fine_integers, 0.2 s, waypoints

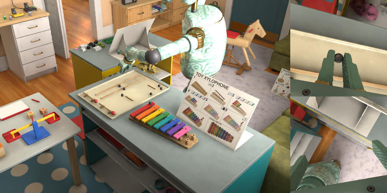R 327 -363 382, 41 -2 -91, -2 -100 1, 110. L 581 142 75, 38 -33 -86, -66 -75 0, 15. Base. Camera 258 2058 1127, 7 -83 -55, -100 -8 0
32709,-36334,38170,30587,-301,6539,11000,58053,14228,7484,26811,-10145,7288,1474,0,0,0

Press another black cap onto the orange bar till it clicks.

32652,-36370,38245,30578,-345,6561,11000,56222,18685,9660,26980,-9790,7366,43,-8,4,-2
